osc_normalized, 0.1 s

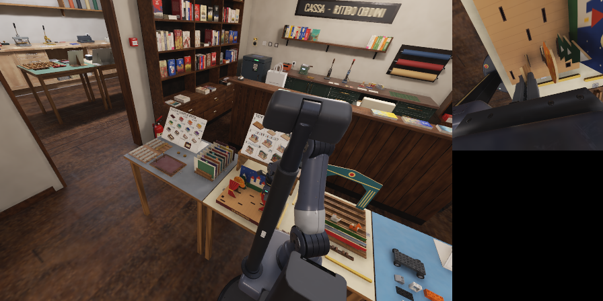R 332 228 132, 0 1 -100, 100 -3 0, 3. Base. Camera -453 137 972, 73 36 -58, 49 -87 9

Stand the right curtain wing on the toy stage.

[-0.004, 0.000, -0.016, 0.000, 0.000, 0.000, 1.00, 0.000, 0.000, 0.000]
